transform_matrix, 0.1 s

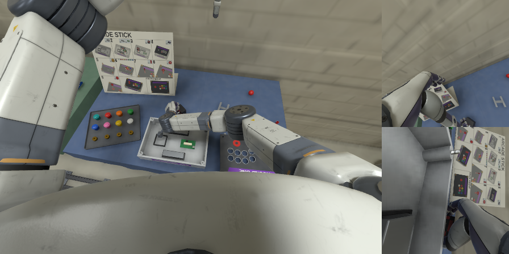R 595 42 32, 42 -58 -69, 81 59 0, 51, tips 15 13 124, 23 79 125, 6 79 125, -10 40 59, -21 40 53. L 620 -93 542, 0 0 -100, -100 0 0, 96, tips 15 12 123, 21 -106 124, 4 -106 125, -13 -107 122, -28 -104 102. Base. Head -3 62. Camera 115 -3 728, 47 -2 -88, -5 -100 0
right matrix: -0.410 0.807 0.425 0.595 0.560 0.591 -0.581 0.042 -0.720 -0.001 -0.694 0.032; gripper: 0.051; thumb: 0.015 0.013 0.124; index: 0.023 0.079 0.125; middle: 0.006 0.079 0.125; ring: -0.010 0.040 0.059; little: -0.021 0.040 0.053
left matrix: 0.002 -1.000 -0.001 0.620 -1.000 -0.002 0.000 -0.093 0.000 0.001 -1.000 0.542; gripper: 0.096; thumb: 0.015 0.012 0.123; index: 0.021 -0.106 0.124; middle: 0.004 -0.106 0.125; ring: -0.013 -0.107 0.122; little: -0.028 -0.104 0.102
base: 0.000 0.000 0.000
head: -0.050 1.080

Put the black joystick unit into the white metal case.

right matrix: -0.410 0.807 0.425 0.595 0.560 0.591 -0.581 0.042 -0.720 0.000 -0.694 0.042; gripper: 0.036; thumb: 0.016 0.035 0.120; index: 0.022 0.067 0.123; middle: 0.006 0.067 0.123; ring: -0.010 0.041 0.057; little: -0.021 0.041 0.052
left matrix: 0.002 -1.000 -0.001 0.620 -1.000 -0.002 0.000 -0.094 0.000 0.001 -1.000 0.542
